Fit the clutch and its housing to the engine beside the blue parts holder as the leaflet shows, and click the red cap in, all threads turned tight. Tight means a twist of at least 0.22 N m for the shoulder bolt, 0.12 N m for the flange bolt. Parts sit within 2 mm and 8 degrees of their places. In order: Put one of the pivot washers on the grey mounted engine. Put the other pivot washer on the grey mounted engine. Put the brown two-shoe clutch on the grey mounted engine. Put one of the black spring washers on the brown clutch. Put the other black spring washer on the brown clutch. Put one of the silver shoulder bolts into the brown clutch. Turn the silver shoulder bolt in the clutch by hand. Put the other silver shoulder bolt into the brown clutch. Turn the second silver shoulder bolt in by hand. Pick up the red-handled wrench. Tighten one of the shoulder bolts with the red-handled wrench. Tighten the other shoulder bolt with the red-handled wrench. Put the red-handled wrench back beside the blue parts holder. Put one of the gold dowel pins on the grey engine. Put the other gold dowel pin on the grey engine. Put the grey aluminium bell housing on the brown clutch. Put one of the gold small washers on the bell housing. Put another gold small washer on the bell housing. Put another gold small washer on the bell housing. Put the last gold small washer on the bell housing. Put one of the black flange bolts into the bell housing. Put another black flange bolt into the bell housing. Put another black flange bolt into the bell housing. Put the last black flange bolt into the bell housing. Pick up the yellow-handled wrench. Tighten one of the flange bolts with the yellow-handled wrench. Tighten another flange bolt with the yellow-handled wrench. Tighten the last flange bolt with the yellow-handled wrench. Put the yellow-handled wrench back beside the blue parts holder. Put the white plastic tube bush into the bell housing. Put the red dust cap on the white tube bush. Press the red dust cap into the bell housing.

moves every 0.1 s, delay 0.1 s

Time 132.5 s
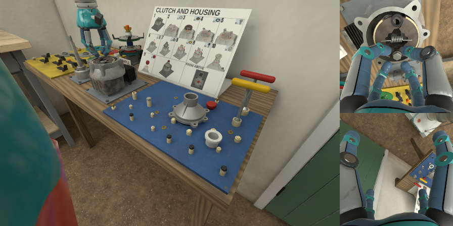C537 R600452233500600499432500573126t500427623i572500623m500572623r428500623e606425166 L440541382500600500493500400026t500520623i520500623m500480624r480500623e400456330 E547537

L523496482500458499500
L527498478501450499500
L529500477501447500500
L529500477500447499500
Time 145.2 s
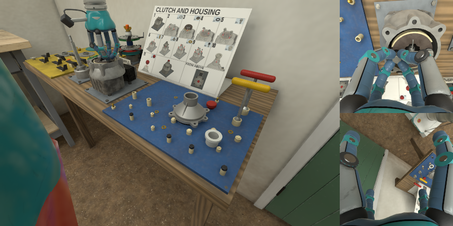C537 R600452233500600499432500573126t500427623i572500623m500572623r428500623e606425166 L449542375500600500400500492010t500511623i511500623m500488623r488500622e401456331 E547537

Lt499488493i487501493m497516491r516501491
Lt499488493i487501493m497516491r516501491
Lt499488493i487501493m497516491r516501491
L499500500t499488493i487501493m497516491r516501491
L499501500t499488493i487501493m497516491r516501491
L499501499t499488493i487501493m497516491r516501491
L500501499t499488493i487501493m497516491r516501491
L500501499t499488493i487501493m497516491r516501491
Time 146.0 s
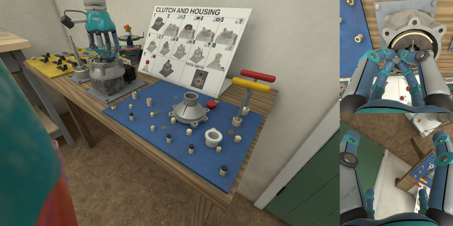C537 R600452233500600499432500573126t500427623i572500623m500572623r428500623e606425166 L449543375500600500400500492010t500511623i511500623m500488623r488500622e401456331 E547537

L499501500t499488493i487501493m497516491r516501491
L499500500t499488493i487501493m497516491r516501491
Lt499488493i487501493m497516491r516501491
Lt499488493i487501493m497516491r516501491
Lt499488493i487501493m497516491r516501491
L499500500500502500500t499488493i487501493m497516491r516501491
L500500500500512500500t499488493i487501493m497516491r516501491
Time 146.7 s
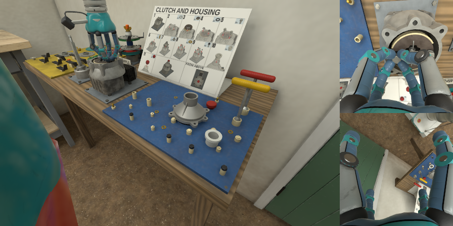C537 R600452233500600499432500573126t500427623i572500623m500572623r428500623e606425166 L449543375500600500400500492010t500511623i511500623m500488623r488500622e401457331 E547537

L500500500500525500500t499488493i487501493m497516491r516501491
L500500500500540500500t499488493i487501493m497516491r516501491
L500500500500552500500t499488493i487501493m497516491r516501491
L500500500500558500500t499488493i487501493m497516491r516501491
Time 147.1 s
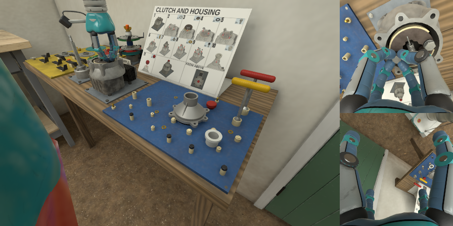C537 R600452233500600499432500573126t500427623i572500623m500572623r428500623e606425166 L449543375500600500406500535010t500511623i511500623m500488623r488500622e401457332 E547537

L500500500500559501500t499488493i487501493m497516491r516501491
L500500500500559501500t499488493i487501493m497516491r516501491
L501500500499559500500t499488493i487501493m497516491r516501491
L501500500499559500500t499488493i487501493m497516491r515501491
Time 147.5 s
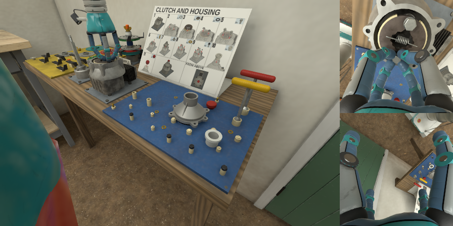C537 R600452233500600499432500573126t500427623i572500623m500572623r428500623e606425166 L449543375500600500466500594010t500511623i511500623m500488623r488500622e401457331 E547537

L500500500500560500500t499488493i487501493m497516491r516501491e502498501
L500500499500560500500t499488493i487501493m497516491r516501491
L501500499499559501500i487501493m497516491r515501492
L500500499499559501500t499488493i487501493m497516491r515501491
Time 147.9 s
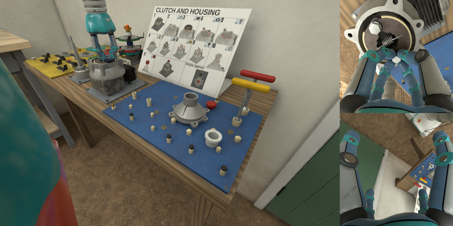C537 R600452233500600499432500573126t500427623i572500623m500572623r428500623e606425166 L449544375500600500550500587010t500511623i511500623m500488623r488500622e401456331 E547537

L500500499499559500500t499488493i487501493m497516491r515501491
L500500499500559500500i487501493m497516491r515501492
L500500499500558500500i487501493m497516491r515501492
L500500499499558501500t499488494i487501493m497516491r515501492
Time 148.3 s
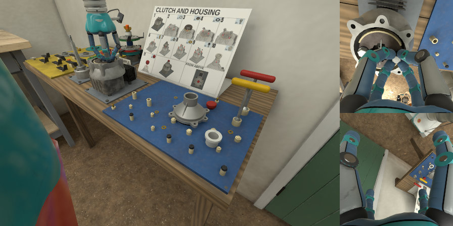C537 R600452233500600499432500573126t500427623i572500623m500572623r428500623e606425166 L449544375500600500598500518010t500511623i511500623m500488623r488500622e401457331 E547537

L500499499499559501500t499488494i487501493m497516491r515501492
L500499499499559501500t499488493i487501493m497516491r515501491
L500500499500559500500t499488493i487501493m497516491r516501491
L499500499500559500500t499488493i487501493m497516491r516501491
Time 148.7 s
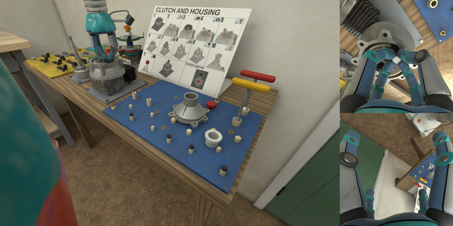C537 R600452233500600499432500573126t500427623i572500623m500572623r428500623e606425166 L449544375500600500578500437010t500511623i511500623m500488623r488500622e401457331 E547537

L499499499499558501500i487501493m497516491r515501492
L499499500499558501500i487501493m497516491r516501492
L499499500500556501500i487501493m497517491r516501492
L499499500500546500500i487501493m497516491r516501491
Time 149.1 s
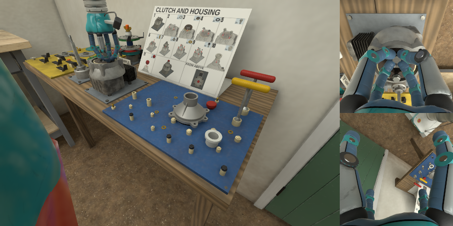C537 R600452233500600499432500573126t500427623i572500623m500572623r428500623e606425166 L449544375500600500503500400010t500511623i511500623m500488623r488500623e401457331 E547537

L500499500500534500500i487501493m497517491r515501491
L500499500500519500500i487501493m497517491r516501491
Lt499488493i487501493m497516490r515501491
Lt499488493i487501493m497516490r515501491
